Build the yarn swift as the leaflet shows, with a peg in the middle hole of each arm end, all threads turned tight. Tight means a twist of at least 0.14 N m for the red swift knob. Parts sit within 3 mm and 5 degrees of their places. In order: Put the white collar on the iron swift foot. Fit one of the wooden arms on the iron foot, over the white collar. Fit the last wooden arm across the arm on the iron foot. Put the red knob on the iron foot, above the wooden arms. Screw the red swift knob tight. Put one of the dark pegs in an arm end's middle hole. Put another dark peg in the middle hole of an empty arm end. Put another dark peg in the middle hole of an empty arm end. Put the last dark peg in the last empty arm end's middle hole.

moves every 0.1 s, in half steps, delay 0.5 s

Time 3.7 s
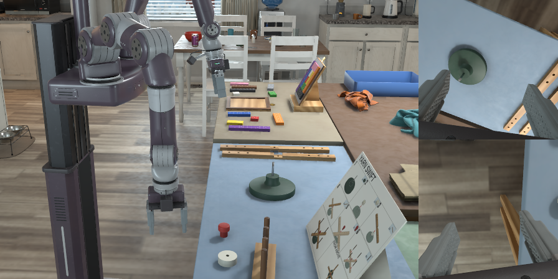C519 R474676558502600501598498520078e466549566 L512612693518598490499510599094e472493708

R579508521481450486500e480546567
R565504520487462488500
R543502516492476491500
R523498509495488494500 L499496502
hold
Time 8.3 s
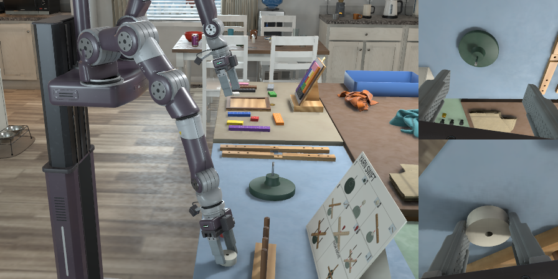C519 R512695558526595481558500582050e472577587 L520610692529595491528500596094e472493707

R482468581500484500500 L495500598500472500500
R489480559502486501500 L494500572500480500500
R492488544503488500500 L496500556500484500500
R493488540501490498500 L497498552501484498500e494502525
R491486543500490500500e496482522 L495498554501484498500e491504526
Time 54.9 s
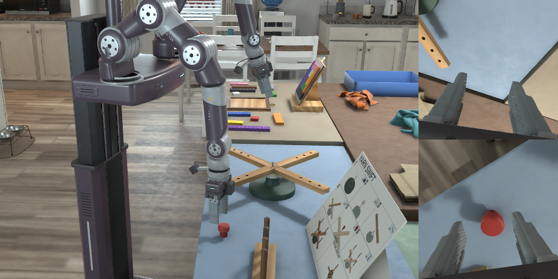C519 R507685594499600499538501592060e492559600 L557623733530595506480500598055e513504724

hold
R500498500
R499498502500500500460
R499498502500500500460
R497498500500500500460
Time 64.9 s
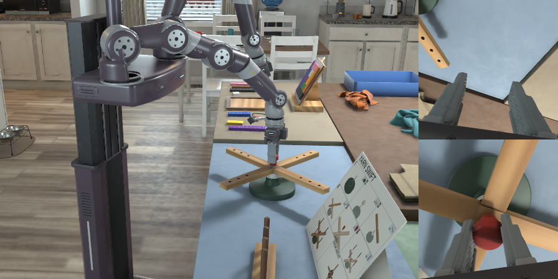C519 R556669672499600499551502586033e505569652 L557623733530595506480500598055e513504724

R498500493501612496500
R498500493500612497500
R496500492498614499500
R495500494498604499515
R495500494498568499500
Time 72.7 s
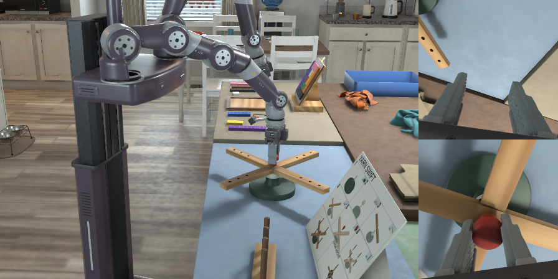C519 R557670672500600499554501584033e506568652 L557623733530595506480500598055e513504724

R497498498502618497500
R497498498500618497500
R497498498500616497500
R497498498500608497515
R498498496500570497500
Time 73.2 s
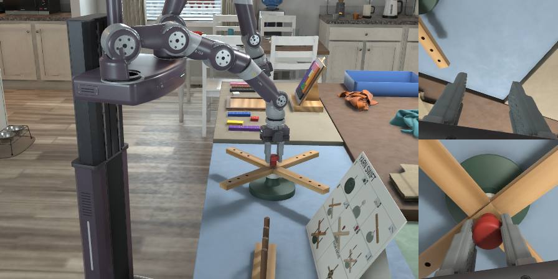C519 R556670672499600499600501497033e506569652 L557623733530595506480500598055e513504724

R497498498500528497500
hold
hold
hold
hold
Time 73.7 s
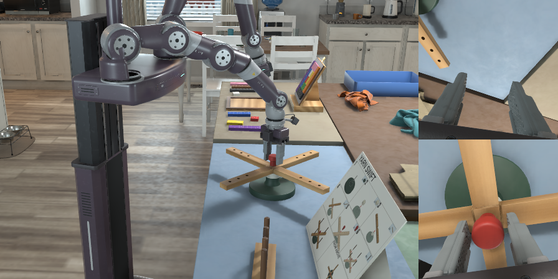C519 R556670671499600500558500419048e506568652 L557623733530595506480500598055e513504724

R498496499500454500500
R498496499499406502500
R497498498499384502500
R497500498499384502500
R498498499500384500500
R498498499500384500500
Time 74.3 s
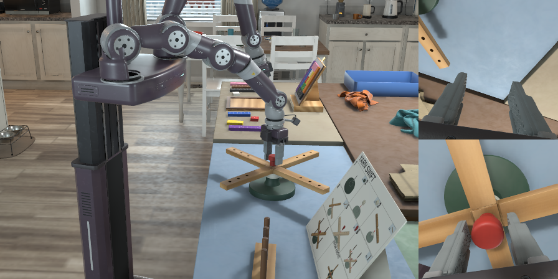C519 R556670671500600499558499419048e506568652 L557623733530595506480500598055e513504724

R498496499500384500500
R496498499498384499500
R496496499498386499500
R496498499499386502500
R498498499499384502500
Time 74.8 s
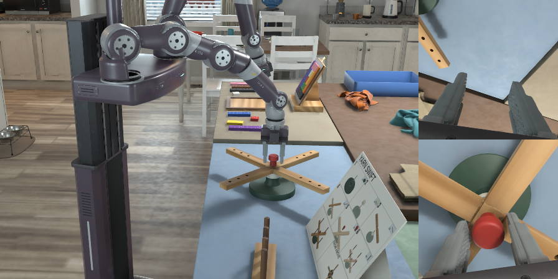C519 R556670671500600499600500507048e506568652 L557623733530595506480500598055e513504724

R497498498499384502500
R497498498499384502500
R497498498499384502500
R498498499500384500500
R498496499498382499500
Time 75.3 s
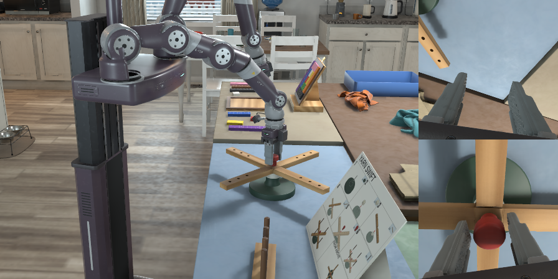C519 R556670672500600499545501589048e506568652 L557623733530595506480500598055e513504724

R497496498498386499500
R496498499499386502500
R496498499499386502500
R498498499499382502500
R498498499498384499500
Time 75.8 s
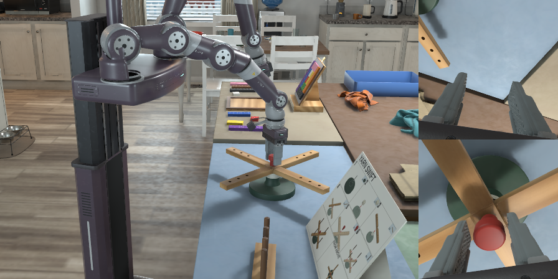C519 R557670671500600500445500583048e506568652 L557623733530595506480500598055e513504724

R497498498500386500500
R497496500500386500500
R497498498499382502500
R497498498498382499500
R498498499500386500500
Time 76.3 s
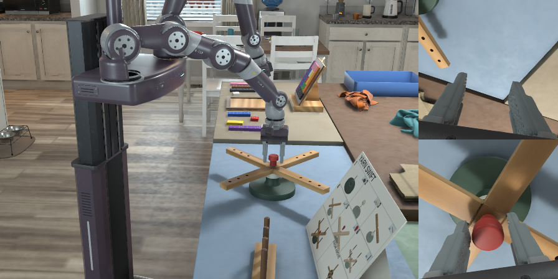C519 R556670671499600499400499494048e506568652 L557623733530595506480500598055e513504724

R497498500500384500500
R496500499499392502500
R498496499498432499500
R497498498500472500500
hold
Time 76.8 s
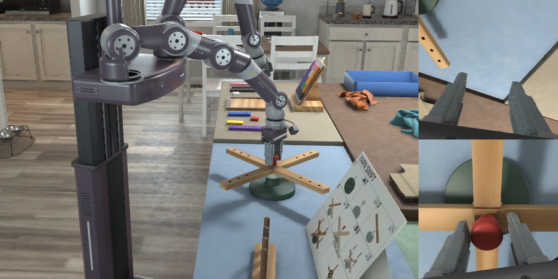C519 R556670671500600499454499411048e506568652 L557623733530595506480500598055e513504724

R497498498500500500460
R498496499501502498460
R497498500500502500460
hold
R498498496
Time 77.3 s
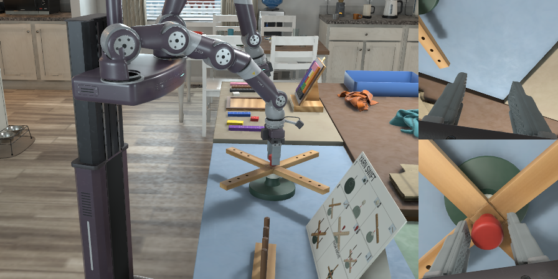C519 R556670671500600499515499401048e506568652 L557623733530595506480500598055e513504724

hold
hold
R498498496501546498500
R498498496501592498500
R498498496501616498500
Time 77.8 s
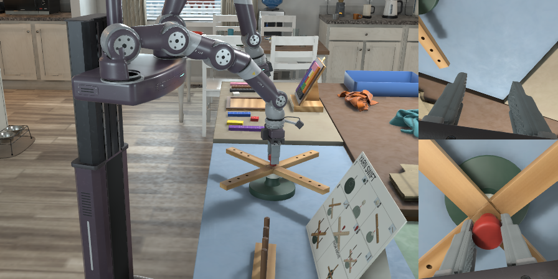C519 R556670672499600499515499401033e506568652 L557623733530595506480500598055e513504724

R498498496501618498500
R498498496501616498500
R498498496501616498500
R498498496502618497500
R498498496502620497500
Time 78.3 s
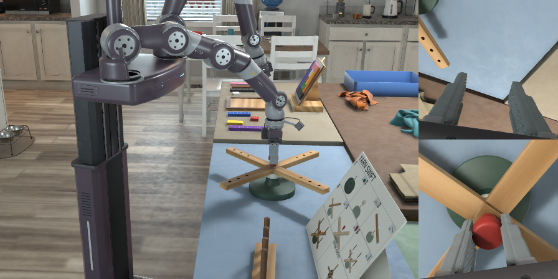C519 R556670672500600499474499404033e506568652 L557623733530595506480500598055e513504724

R498498496502618497500
R496498495500618497500
R496498495500618497500
R496498495500616497500
R496498495500618497500
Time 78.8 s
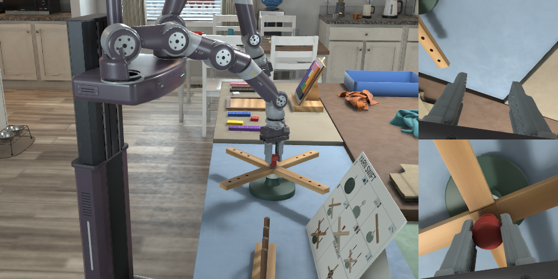C519 R556670672499600499404499474033e506568652 L557623733530595506480500598055e513504724

R496498495500618497500
R496498495500618497500e497506500
R496498495498616499500
R495498496500616500500
R495498496500620500500
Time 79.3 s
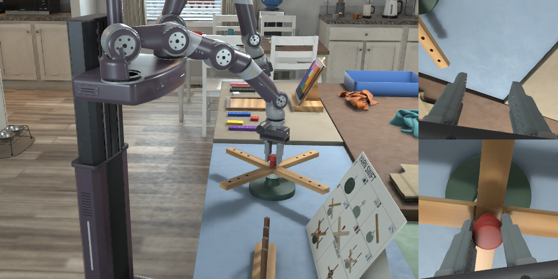C519 R557670672499600500428499570033e506568652 L557623733530595506480500598055e513504724

R495498496500618500500
R495498496501618498500
R495498496501618498500
R495498496501618498500
R497498498501618498500
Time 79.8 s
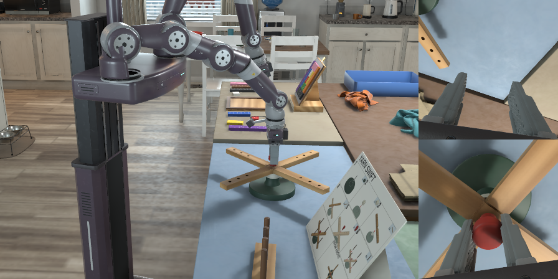C519 R557670672500600500524500597033e506569652 L557624733530595506480500598055e514503724

R497498498501618498500
R497498498502616497500
R497498498502616497500
R497498498500618497500
R497498498500612497515
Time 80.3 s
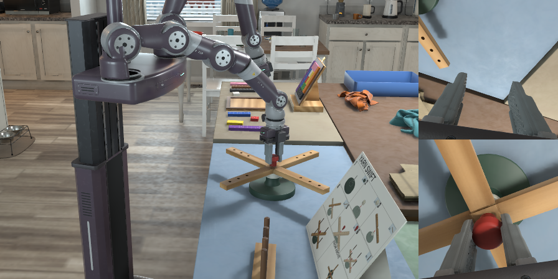C519 R556670672499600499596501528033e506569652 L557623733530595506480500598055e513503724

R497498498500570497500
R498498496498528499500
hold
hold
hold
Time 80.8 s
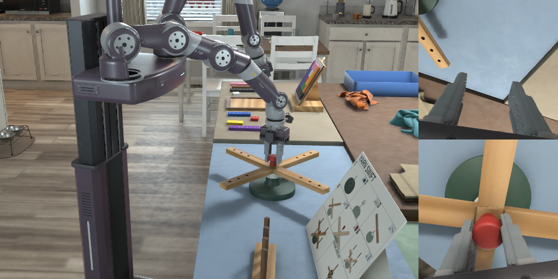C519 R556670672499600500573500431033e506569652 L557623733530595506480500598055e513503724

R496498499500454500500
R496498499500408500500
R498498499500386500500
R498498499500386500500
R497498498500384500500
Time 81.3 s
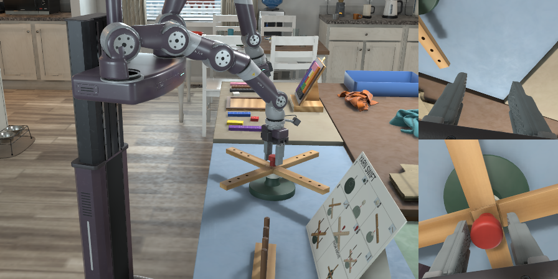C519 R556670671500600499556500417048e506569652 L557623733530595506480500598055e514504724

R497498498497384500500
R497496498497384500500
R497496500499384502500
R497498500499384502500
R497498498500386500500
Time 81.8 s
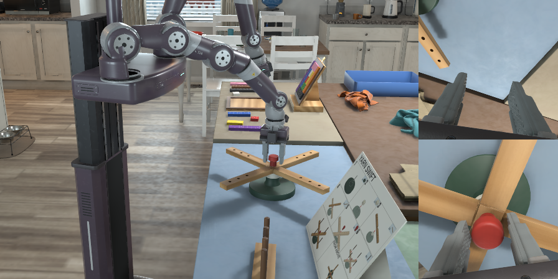C519 R556670671500600500599500486048e506569652 L557623733530595506480500598055e513504724

R497498498500386500500
R497498498499384502500
R496498499499384502500
R496498499499382502500
R498498499498384499500
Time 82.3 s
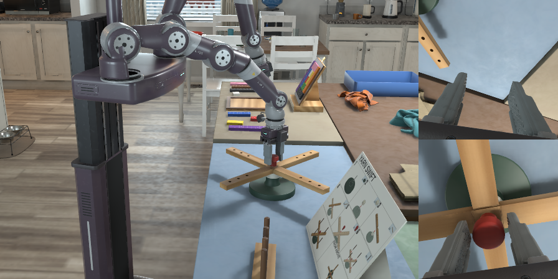C519 R556670672500600499562501579048e506568652 L557623733530595506480500598055e514504724

R498498499498384499500
R497498498499384502500
R497498498499384502500
R497498498499386502500
R497496500498384499500
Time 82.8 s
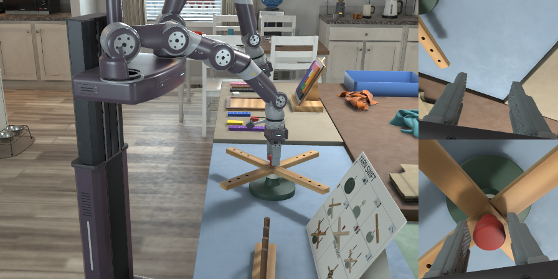C519 R556670671500600499463500593048e506568652 L557623733530595506480500598055e514504724

R497496500498384499500
R498498499500386500500
R497498498499384502500
R497498498499384502500
R497498498500384500500
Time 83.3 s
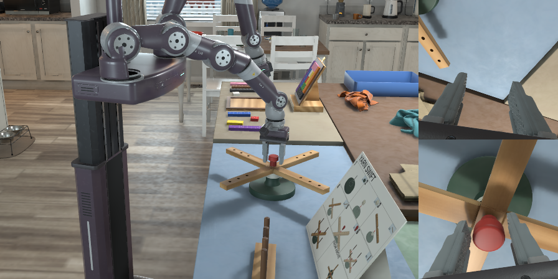C519 R556670671499600499401499515048e506568652 L557623733530595506480500598055e514504724

R498498499500386500500
R497496500498386499500
R497498500498392499500
R497498498500430500500
R497498498500472500500
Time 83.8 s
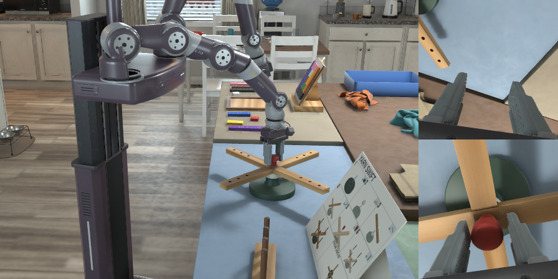C519 R556670671499600499437499422048e506569652 L557623733530595506480500598055e514504724

hold
R498498499500500500460
R498498499500500500460
R497498498500500500460
hold
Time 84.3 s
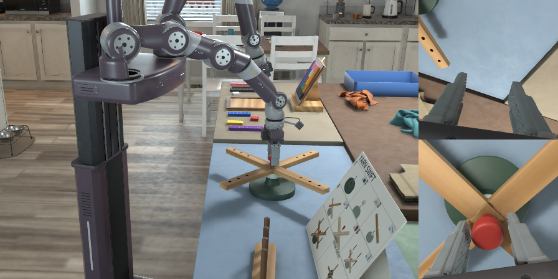C519 R556670671500600499514499401048e506568652 L557623733530595506480500598055e513504724

hold
hold
R497498498500546500500
R497498498500594500500
R497498498501616498500
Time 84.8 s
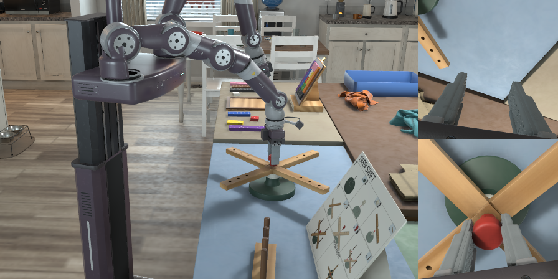C519 R556670672500600499515499401034e506568652 L557623733530595506480500598055e513503724

R498498496501616498500
R498498496501616498500
R498498496501616498500
R498498496502618497500
R498498496502618497500
R498498496502616497500
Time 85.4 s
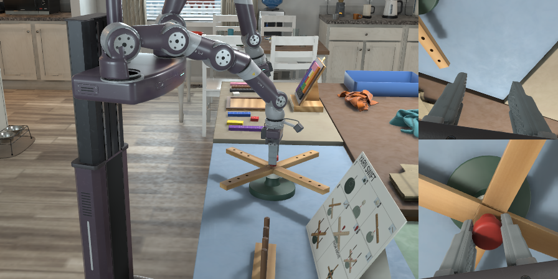C519 R556670672500600499454499411034e506569652 L557623733530595506480500598055e514503724

R498498496501616496500
R498498496501616496500
R498498496500618497500
R496498495500616497500
R496498495500616497500
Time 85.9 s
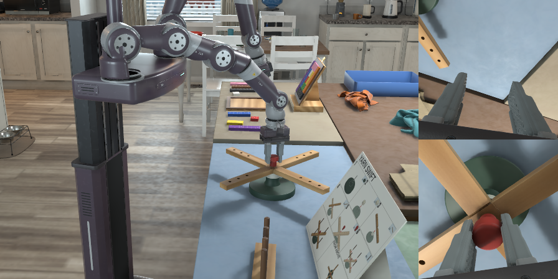C519 R556670672499600499400499495034e506569652 L557623733530595506480500598055e513503724

R496498495498618499500
R496498495498618499500
R496498495498616499500
R495498496498616499500
R495498496500616500500
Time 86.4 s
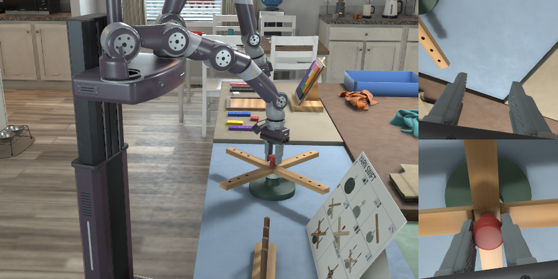C519 R556670672499600500445499583034e506569652 L557623733530595506480500598055e513503724

R495498496501616498500
R495498496501616498500
R495498496501616498500
R497498498501618498500
R497498498501618498500
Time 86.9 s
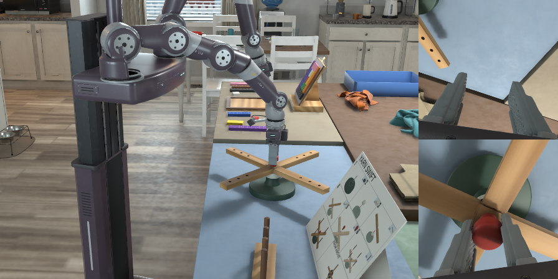C519 R556670672500600500545500589034e506569652 L557623733530595506480500598055e513503724

R497498498501616498500
R497498498501616498500
R498498496500618497500
R498498496500608497514
R498498496500570497500
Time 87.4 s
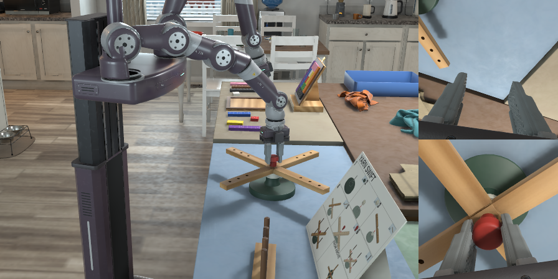C519 R556670672499600499600501506034e506569652 L557623733530595506480500598055e513503724

hold
hold
hold
hold
hold
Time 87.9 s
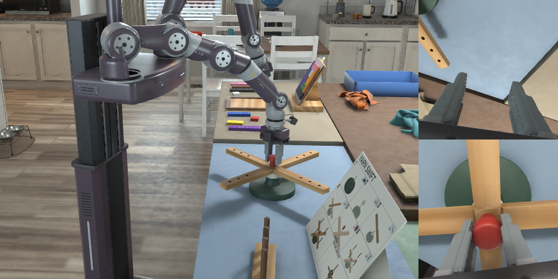C519 R556670672499600499560500420048e506569652 L557623733530595506480500598055e513503724

R496498499500454500500
R496498499500408500500
R497498498500386500500
R497498498499384502500
R498498499499382502500
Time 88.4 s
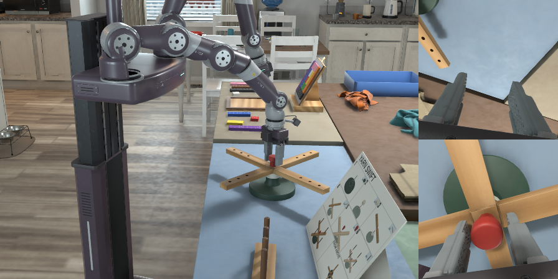C519 R557671671500600499556499417048e506569652 L557623733530595506480500598055e514504724

R497498500500382500500
R497496498500386500500
R497496498499384502500e496508499 Le500502500
R497498498499384502500
R496498499500384500500
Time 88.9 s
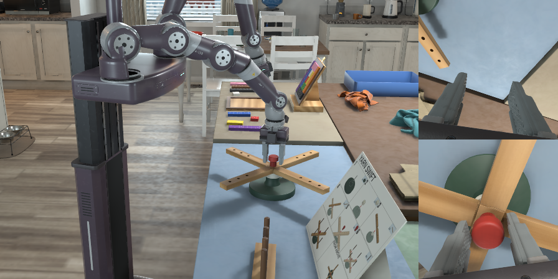C519 R556671671500600499599500486048e506569652 L557623733530595506480500598055e513504724

R497498498500386500500
R498498499498386499500
R498498499497386500500
R497498500499382502500
R496498499499384502500
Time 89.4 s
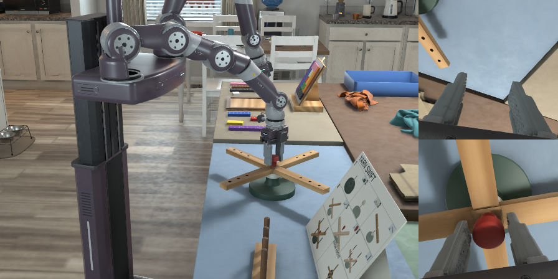C519 R556671671500600499562501579048e506569652 L557623733530595506480500598055e513504724

R497498498500384500500
R497496498500384500500
R497498498497384500500
R498498499497386500500
R497498500500386500500
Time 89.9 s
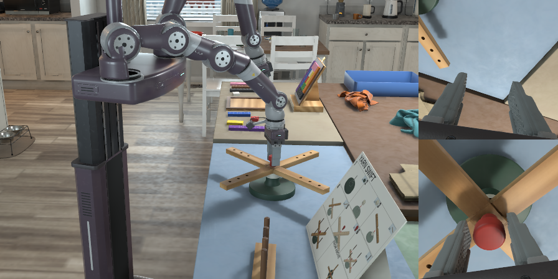C519 R556671672500600499463500593048e506569652 L557623733530595506480500598055e513504724

R498498499500384500500
R497498498500382500500
R497498498497384500500
R498496499498384499500
R497498500500386500500
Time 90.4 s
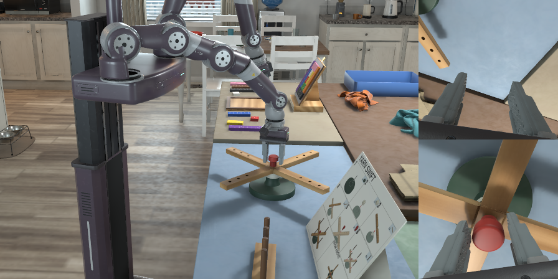C519 R556671671500600499401500516048e506569652 L557623733530595506480500598055e513504724

R496498499499384502500
R497498498499384502500
R498496499500390500500
R498498499500430500500
hold
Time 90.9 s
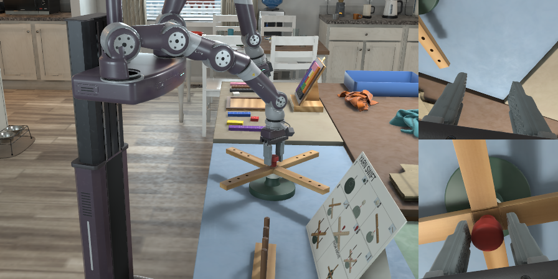C519 R557670671500600499437500423048e506569652 L557623733530595506480500598055e513504724

hold
R498496499501500498460
R497496498501500498460
R498496496500500500465
hold
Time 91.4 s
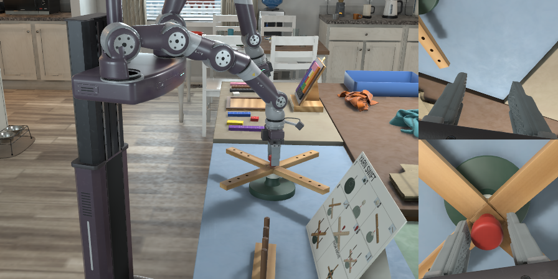C519 R556671671499600499515499401048e506569652 L557623733530595506480500598055e513504724

hold
hold
hold
hold
R497496498500544500500
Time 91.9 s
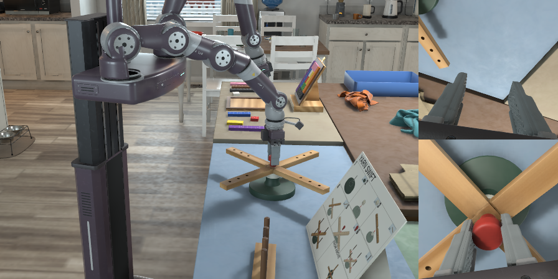C519 R556671672500600500515500401034e506569652 L557623733530595506480500598055e513504724

R498498496501588498500
R498498496501606498500
R498498496501608498500
R498498496501610498500
R498498496501608498500
R498498496501610498500
R498498496501608498500
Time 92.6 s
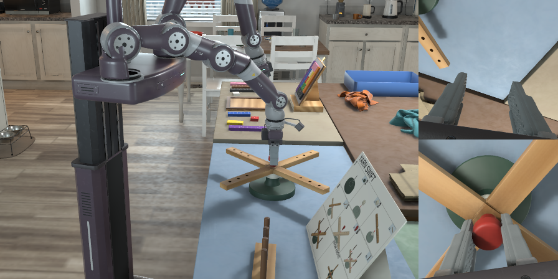C519 R556671672500600499477499403034e506569652 L557623733530595506480500598055e513504724

R498498496502608497500
R498498496501608496500
R498498496500608497500
R496498495500608497500
R496498495500608497500
